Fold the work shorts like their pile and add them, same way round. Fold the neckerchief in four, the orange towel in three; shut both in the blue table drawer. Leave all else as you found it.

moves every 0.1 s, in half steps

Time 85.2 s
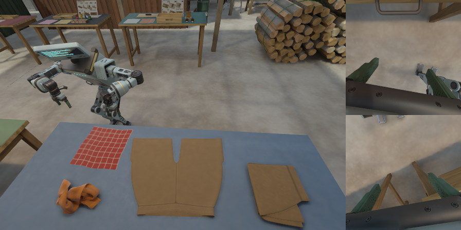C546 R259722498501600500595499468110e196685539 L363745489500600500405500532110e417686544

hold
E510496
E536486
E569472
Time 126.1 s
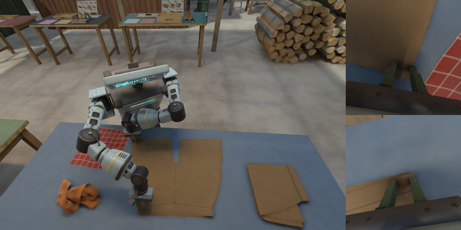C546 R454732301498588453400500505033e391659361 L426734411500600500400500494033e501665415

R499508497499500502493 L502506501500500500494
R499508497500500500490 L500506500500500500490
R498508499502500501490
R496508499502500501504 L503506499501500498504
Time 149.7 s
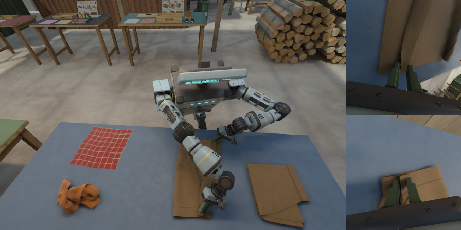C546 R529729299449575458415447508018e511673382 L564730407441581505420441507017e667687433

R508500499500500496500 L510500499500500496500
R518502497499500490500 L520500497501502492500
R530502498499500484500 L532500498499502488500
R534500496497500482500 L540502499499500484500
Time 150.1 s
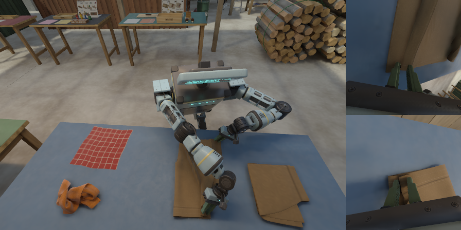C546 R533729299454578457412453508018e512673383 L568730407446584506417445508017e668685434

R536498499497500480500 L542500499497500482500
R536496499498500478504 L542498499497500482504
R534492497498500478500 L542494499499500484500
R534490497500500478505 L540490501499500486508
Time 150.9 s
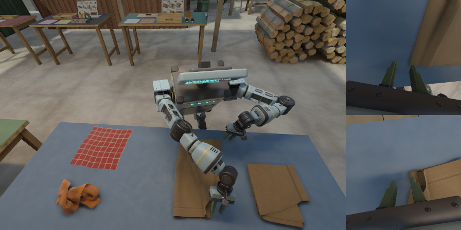C546 R546723299483587454402485510035e506666380 L585725407468595504406467509035e672678438

R504468506499500480500e443470484 L518464501497500486500
R501464508499500482504 L514462501499500488504e497466492
R499462508499500484500 L512460499499498488500
R495462508499500484504 L510460499499498488504
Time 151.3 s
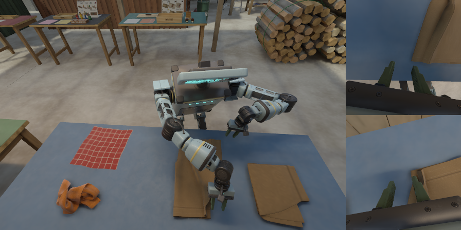C546 R547716300493588453401497510039e495659378 L588717407476597502403476509040e671671436

R491466507499500486500 L508460501499500490500
R489464507499500488500 L506460500501500492500
R491470507499500490500 L504468500500500494500
R494478506501500492500 L502478498498500496500
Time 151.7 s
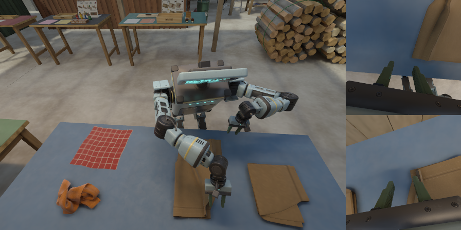C546 R545708302502588452401508510043e486653377 L589708407482598502402482509044e669666434

R496490504 L500488500
L500496500500500498500
hold
hold
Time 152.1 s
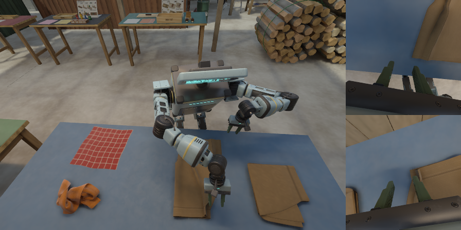C546 R544707302503588453401508510043e484653377 L589707407483599502402483509044e669665433

L488506499
L472510496500500496497
L458518495498498494500
L448524494499496492497
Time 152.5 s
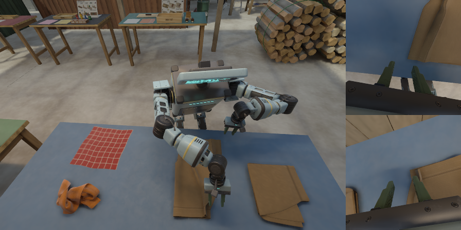C546 R544707302503588453401508510043e484653377 L583710406486599502401486509038e664665427

L444530494499496492500e448496442
L444532494499498492497
L446532496498498494500
L448534496498498494500
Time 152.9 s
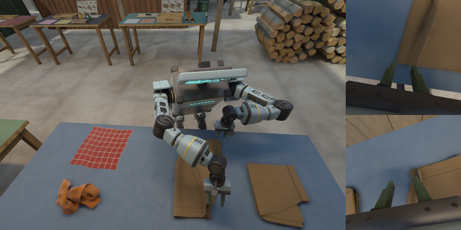C546 R544707302503588453401508510043e484653377 L572716405492600501401492507035e652665415

L448536496497498492500
L448536496499498492496
L452540496498500494500
L460544497498500494500
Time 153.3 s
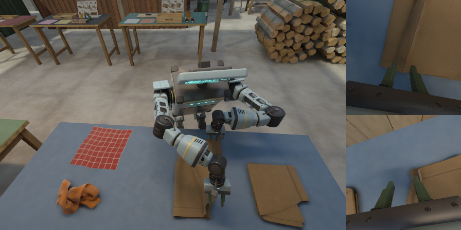C546 R544707302503588453401508510043e484653377 L560726405499600500400499506031e638669405

L478540498
L492532499
L500520502
hold
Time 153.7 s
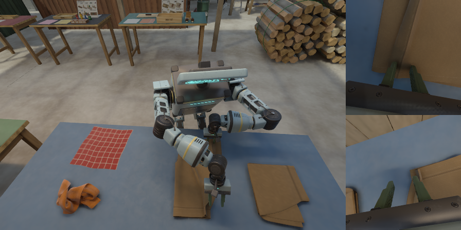C546 R545707302503588453401508510043e484653377 L558732405500600500400500506031e634673403

hold
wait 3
L500502500
hold
L500504500
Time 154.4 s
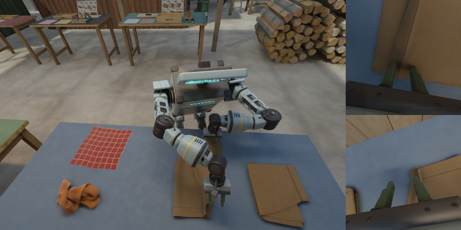C546 R544707302503588453401508510043e484653377 L558732405500600500400500506031e634673404

hold
L500504500
hold
L500502500
L500502500
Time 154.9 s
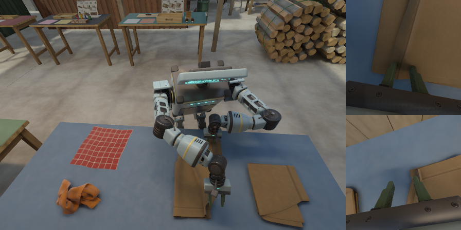C546 R544707302503588453401508510043e484653377 L558733405500600500400500506031e634673404

L500504500500500500490
L500504500500500500490
hold
L500502500500500500504
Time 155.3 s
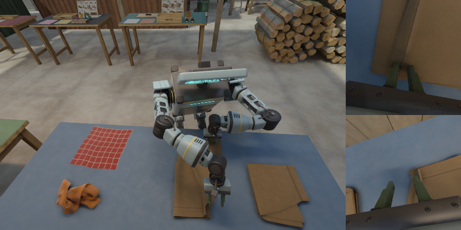C546 R544707302503588453401508510043e484653377 L558734405500600500400500506021e634674404

hold
L500502500
L500502500500500500493
hold
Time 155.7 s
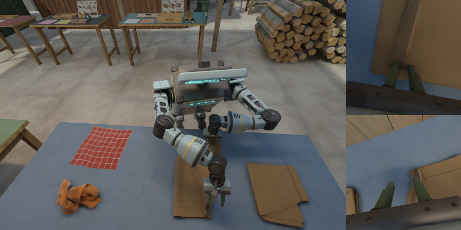C546 R544707302503588453401508510043e484653377 L558734405500600500400500506018e634674404

hold
L500502500
L500504500500500500496
L500502500
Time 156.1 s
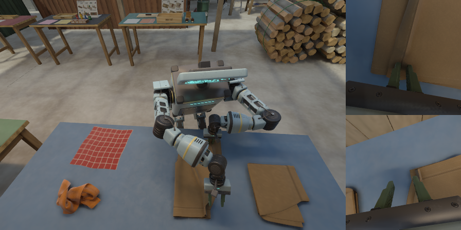C546 R544707302503588453401508510043e484653377 L558734405500600500400500506014e634674404

hold
hold
L500504500500500500495
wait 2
L502502500
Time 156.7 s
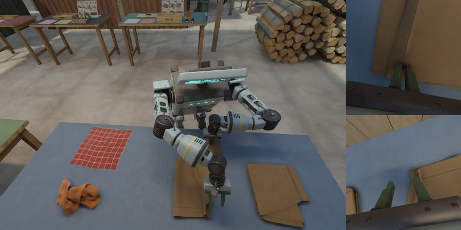C546 R544707302503588453401508510043e484653377 L558734405499600500400499506009e634674404

L502502500500500498497
hold
L500502500500500500506
hold
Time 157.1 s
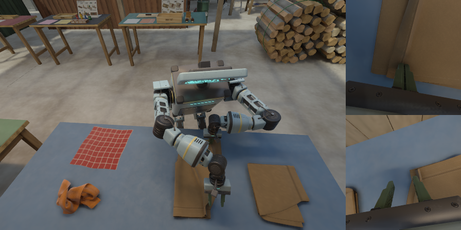C546 R544707302503588453401508510043e484653377 L558734405500600500400500506001e634674404

L500502500500500500495
hold
hold
hold
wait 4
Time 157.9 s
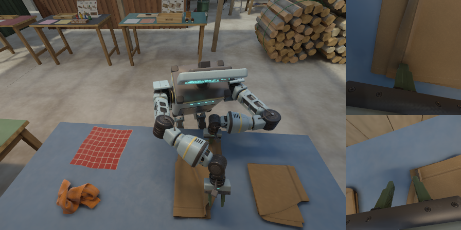C546 R544707302503588453401508510043e484653377 L558734405500600500400500506000e634674404

L504502498
L508502499
L514502499
L518502499
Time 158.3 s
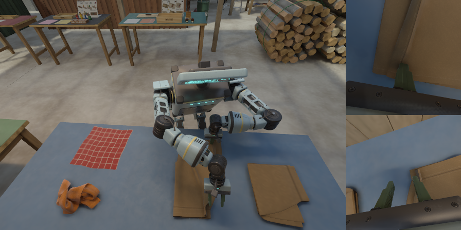C546 R544707302503588453401508510043e484653377 L560734405500600500400500506000e635674404

L520502497
L520502497
L520502499
L520502499
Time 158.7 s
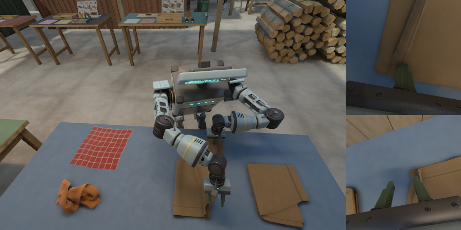C546 R544707302503588453401508510043e484653377 L564734404500600500400500506000e639674406

L516502499
hold
hold
hold
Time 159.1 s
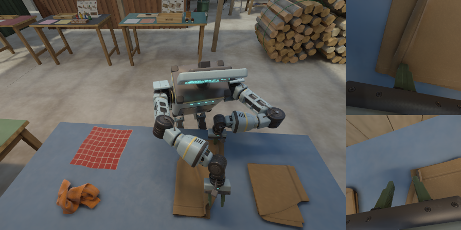C546 R544707302503588453401508510043e484653377 L565734404500600500400500506000e641674407

R487500513502500500500
R472500532506498500495
R454502551508498503500
R445502566512498503491
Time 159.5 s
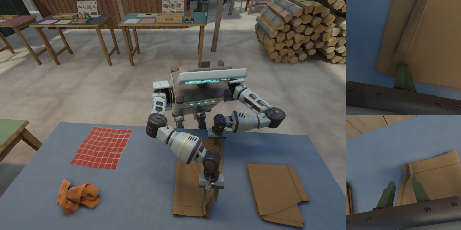C546 R539708309503590456401507509038e475650377 L565734404500600500400500506000e641674407

R442504574514498503500
R444504578514498503496
R446504580514498503500
R448504580516498503495
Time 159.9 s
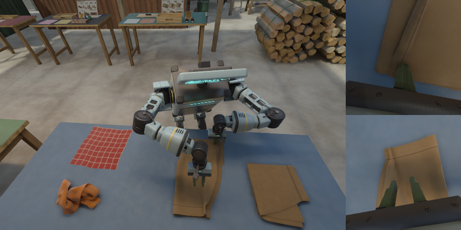C546 R525708328501594465400504508025e459647380 L565734404500600500400500506000e641674407

R452504583516498503500e442486520
R458506587516498503495e448488520
R461506589516498503500e452490521
R465506590516498503496
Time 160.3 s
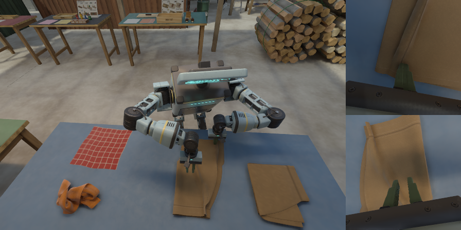C546 R516710347500597476400502506016e447644384 L565734404500600500400500506000e641674407

R471506592516500503500
R477510593514500501496
R483514593512500501500
R487516593512500501497e477496512
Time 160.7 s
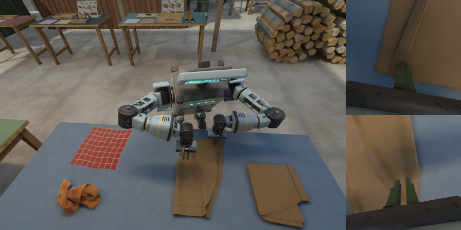C546 R512712367499599485400500506009e439645388 L565734404500600500400500506000e641674407

R489518591512500499500e483498511
R491522592512500499500e485504507
R493530590512500499500e492508501
R494536586512500499492
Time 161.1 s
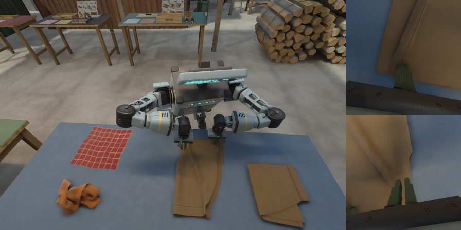C546 R510718387500600493400501506001e436645389 L565734404500600500400500506000e641674407

R497550574514500499500
R500564558512500501500
R502560534508500501500
R501546514
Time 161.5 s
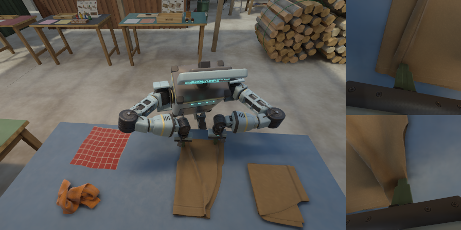C546 R510730397500600500400500506000e438651386 L565734404500600500400500506000e641674407

R500526506
R500510502
hold
R500500498
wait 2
R500502498
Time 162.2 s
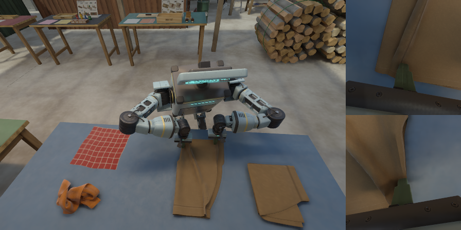C546 R510732397500600500400500506000e438654385 L565734404500600500400500506000e641674407

R500504500
R500506500
R500506500
R500506500
R500506500
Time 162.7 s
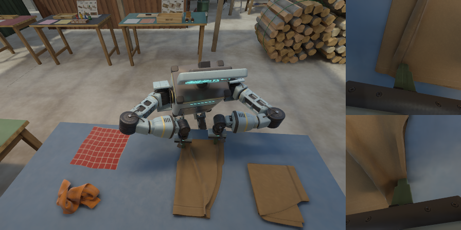C546 R510733397500600500400500506000e438654385 L565734404500600500400500506000e641674407

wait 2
R500508500
L504502498
L510502499
L516502499
R500506500 L520502499
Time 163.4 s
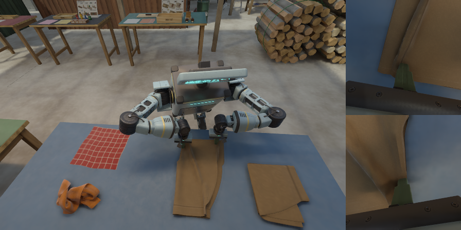C546 R510733397500600500400500506000e438654385 L567734404500600500400500506000e643674408

L522502500
L524502498
L524502498
R500508500 L524502500
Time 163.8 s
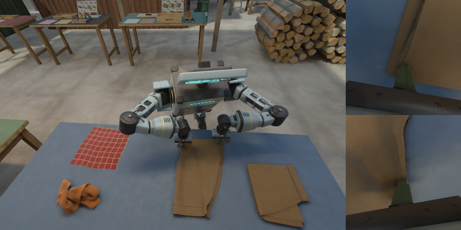C546 R510733397500600500400500506000e438654385 L572734404500600500400500506000e647674411

L524502500
L522502500
R500506500 L520502499
L518502499
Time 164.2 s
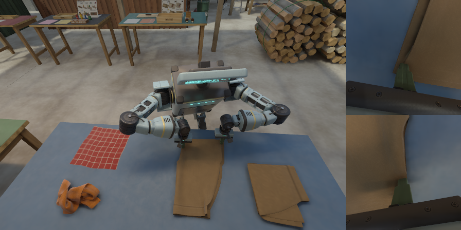C546 R510733397500600500400500506000e438654385 L576734404500600500400500506000e652674414

L514502499
R500508500
hold
hold
R500486498500494500500 L500482496502504498500
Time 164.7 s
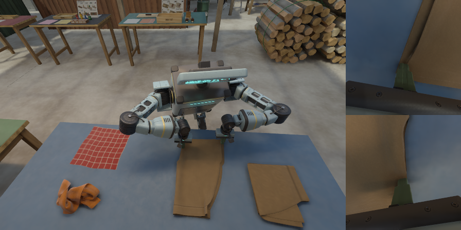C546 R510733397500600500400500506000e438654385 L578734404500600500400500506000e653674416

R498462496500488500510 L500460494502510498510
R499444492500480500506 L499442488500518500506
R501438486502472500508 L499436482498524500509
R504444476502466500500e495468514 L500446472496526502500
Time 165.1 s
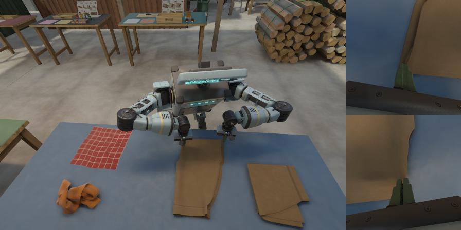C546 R510722396500600500400500492007e436649388 L578723402500600500402500518000e653668415

R504456466500464500505e499474510 L499458464494526502512
R507464456500464502500e500488502 L501464456494526502500
R510468451500464500505 L502468450494526504505
R512474445500464500500 L504472444496524504500
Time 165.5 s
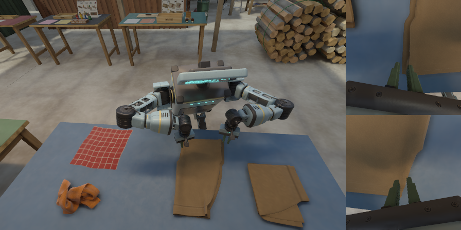C546 R511713387500600500406500465017e436646389 L578714392497600495407499537017e653664416

R514476441500464500505 L504474440494524502505
R515480439500464500500 L504478440494526502500
R515482437500462500505 L504482440494526504504e496494498
R517486437500462500500 L504486440494526504500e496492498
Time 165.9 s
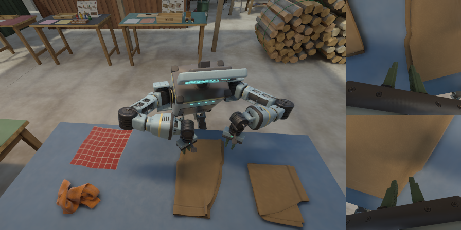C546 R514709374500600501420501441027e439647387 L579709379493599491416499554026e652663415

R516490439498464500504 L506488442494526504505
R518496443498464500500 L506494446494526502500
R518498447496464498505e523502490 L506498448494524502505
R520498449494464494500 L506498452492524503500
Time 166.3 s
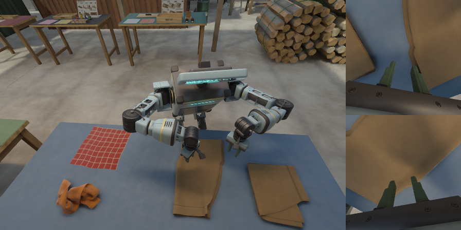C546 R518707362500600500436500423036e445648384 L581708368489599488426500568036e651663414

R520500451491466491504 L505498454492526503504
R521502453491466489500 L507498456492526501500
R522500451489466489505 L507500456492526501504
R523500454489468489500 L507500456492526501500
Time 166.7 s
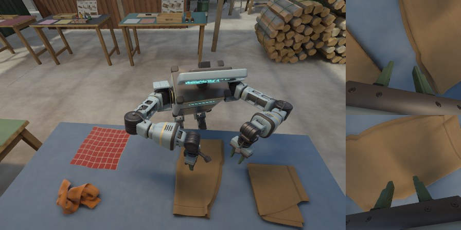C546 R523707350509599494461498408045e447651382 L582708357484597484443504582044e650665413

R525502454491468489504 L509500457492526501505
R525502454491466489500 L509500457492524501500
R527502456491466489504 L509500459492524501504
R527502456489466489500 L509500461492526501500
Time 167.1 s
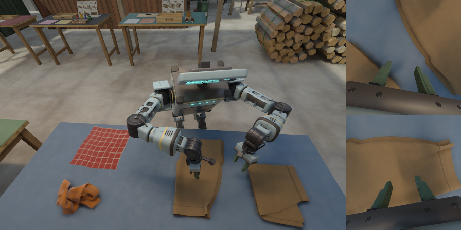C546 R528707340519598490485493401053e450654380 L585708348479596481459509591053e648667412

R527502456489466487505 L509500461492526501505e490500493
R529504458491466487500 L509500461492526501500
R529504460491468489500 L509500463492524501500
R522506468493474491500 L508502471494520502500
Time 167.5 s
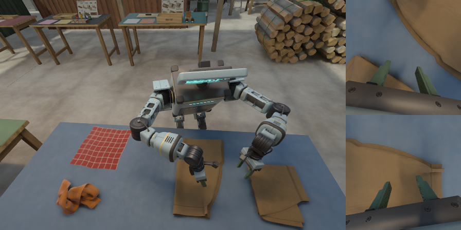C546 R534708331530595489509486401058e454659378 L587708339474595480477514596058e646668410

R518502477494482494500 L508498478494514502500
R509502489496490498500 L505498488496508500500
R502500496498496500503 L502500496498502500503
L500500500500500500500
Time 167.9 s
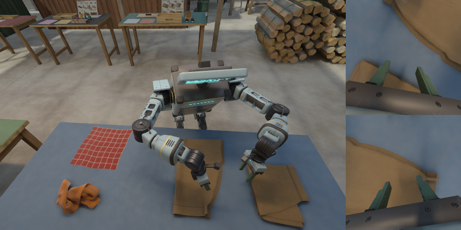C546 R537708328533594489518483403061e456660378 L588708336472594479484517597061e645668410

hold
hold
hold
B502499495
B509495481
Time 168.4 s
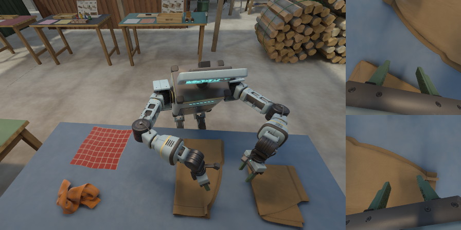C546 R536708328533594489517483403061e455660378 L587708336472594479484517597061e645668409

L498502498 B517490464
B524486449
B527485443
B525486445
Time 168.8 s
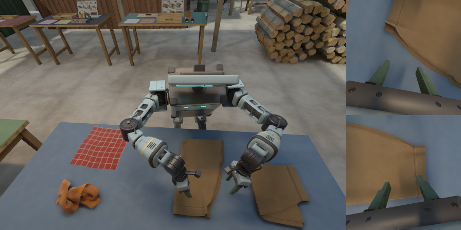C546 R514708320531594485506483402061e437660380 L566708322470594482495517598061e629668385

B520488456
B512493473
hold
hold
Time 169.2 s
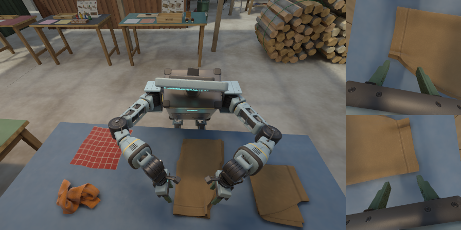C546 R491709315530594482494483402061e425661383 L543708311469594486507517598061e617668370

hold
R500500500
hold
hold
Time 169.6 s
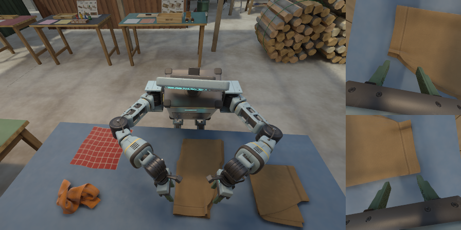C546 R493708315530594482495483402061e426660382 L545708312468594486506517598061e617668371

hold
R503502493502500500500 L495504495502500500500
R506508487504500499500 L486510488504500499500
R509514480508500499500 L479516481508500499500
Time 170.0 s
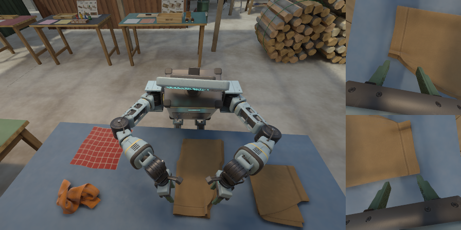C546 R493709314530594484495484401061e427661381 L543709311469594487506516599061e615669370

R510516476510500500500 L474520476510500500500
R510518474510500500500 L472524476510500500500
R508520474510502498500 L472526476510500498500
R507524479510502498500 L472528478510498498500
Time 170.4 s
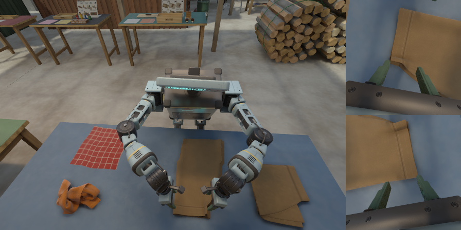C546 R495713309531595491494492400061e436664378 L538714306469595495506508600061e603670367

R505526481510500500500 L473530482510498500500
R501528484510500500500 L475534486510500500500
R500530486510500500500 L476536488508500499500
R496532488506500499500 L476536492506500499500
